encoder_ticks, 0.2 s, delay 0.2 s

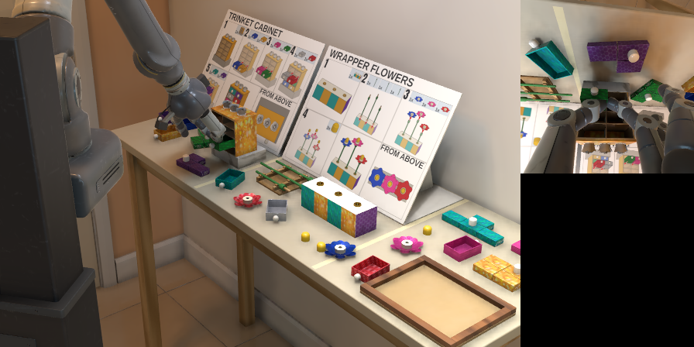R joints -19 43 -26 121 13 -8 -59, 625 -114 882, 43 -30 -85, 59 80 2, 0, tips 0 -12 175, 30 94 176, 0 8 178, -30 94 176. Torso joints 813. Base. Camera -1094 -684 1680, 86 23 -45, 25 -97 -2
1832,2535,1751,3425,2200,1957,1372,0,0,-12,175,30,94,176,0,8,178,-30,94,176,813,0,0,2048

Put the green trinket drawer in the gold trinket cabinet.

1829,2531,1748,3427,2199,1960,1371,11,0,-20,175,30,103,172,0,17,178,-30,103,172,813,0,0,2048
